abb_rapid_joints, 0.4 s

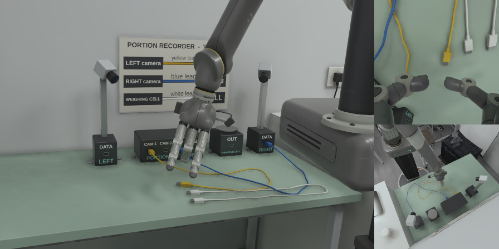R joints -13 40 21 120 -16 16 -129, 458 299 875, 4 23 -97, -97 25 2, 23, tips 0 -24 158, 30 123 159, 0 22 160, -30 125 157. Torso joints 828. Camera -496 476 1225, 95 -18 -25, -17 -98 4
MoveAbsJ [-12.7,40.2,21.2,120.0,-16.2,15.9,-129.3], vmax, fine, tool0;
g_MoveTo 23.0;
Set_thumb [0.0,-24.2,157.7];
Set_index [30.3,122.9,158.7];
Set_middle [0.0,22.1,159.7];
Set_ring [-30.3,125.1,156.6];
Set_torso [827.6];

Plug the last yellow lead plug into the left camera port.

MoveAbsJ [-6.5,43.2,25.3,123.0,-21.1,14.1,-137.9], vmax, fine, tool0;
g_MoveTo 23.3;
Set_thumb [0.0,-24.8,157.8];
Set_index [30.3,126.1,155.5];
Set_middle [0.0,22.1,159.8];
Set_ring [-30.3,125.0,156.7];
